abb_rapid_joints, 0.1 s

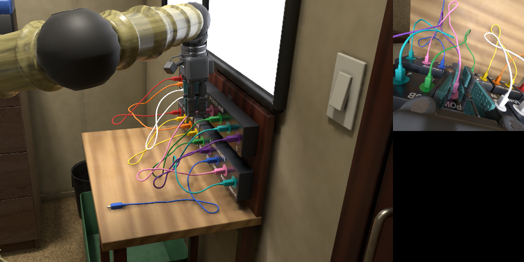R joints 137 67 47 109 -77 -84 57, 676 -453 964, 6 -3 -100, 38 93 -1, 12. Torso joints 522. Camera -18 -1250 1366, 60 69 -41, 76 -65 4
MoveAbsJ [136.7,66.6,46.8,108.6,-77.4,-83.7,57.0], vmax, fine, tool0;
g_MoveTo 11.9;
Set_torso [521.9];

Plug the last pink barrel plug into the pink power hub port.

MoveAbsJ [136.2,66.0,46.7,107.6,-77.6,-83.1,56.6], vmax, fine, tool0;
g_MoveTo 0.0;
